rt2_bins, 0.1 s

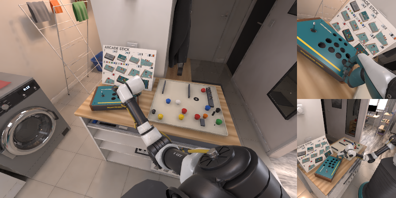R 563 -328 74, 0 1 -100, 87 -49 -1, 11, tips 13 35 123, 24 58 124, 7 64 125, -10 40 58, -21 40 53. Base. Head -38 42. Camera 71 -55 611, 57 -46 -69, -61 -79 2

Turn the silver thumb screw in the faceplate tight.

0 128 128 128 128 128 90 255 128 128 128 128 128 128 128 128 128 128 128 128 128 128 128 128 128 128 128 128
